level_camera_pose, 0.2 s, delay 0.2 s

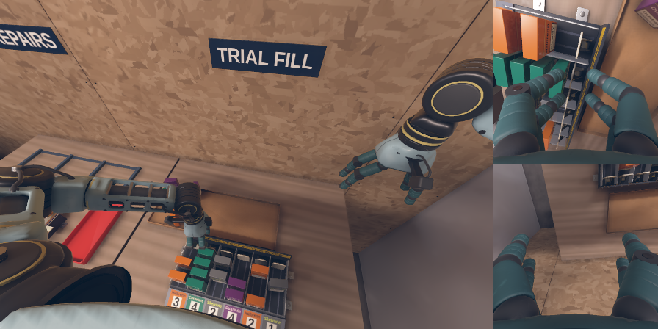R 288 342 238, 0 100 0, -95 0 30, 112, tips 19 -66 131, 19 66 131, -19 66 131, -19 -66 131. L -157 645 231, -1 100 -9, 1 9 100, 27, tips 19 22 131, 19 -22 131, -19 -22 131, -19 22 131. Base. Head 17 49. Camera 785, 0 75 66, 100 0 0
R572586310500600500405500530112t500500500i500500500m500500500r500500500 L461661308499600491501509600027t500500500i500500500m500500500r500500500 B500500500 E500500

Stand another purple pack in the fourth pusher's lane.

L453662320500600494465505594027t500499500
